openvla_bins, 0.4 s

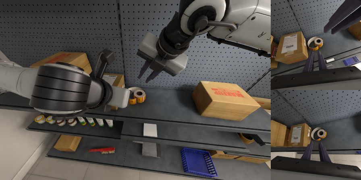R 38 -53 382, -26 31 92, 87 49 8, 26. L -53 25 384, 19 10 98, 96 18 -21, 16. Base. Head 5 41. Camera 1371, 0 -75 -66

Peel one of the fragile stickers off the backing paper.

120 139 160 101 165 165 51 128 128 128 128 128 128 32 128 128 128 128 128
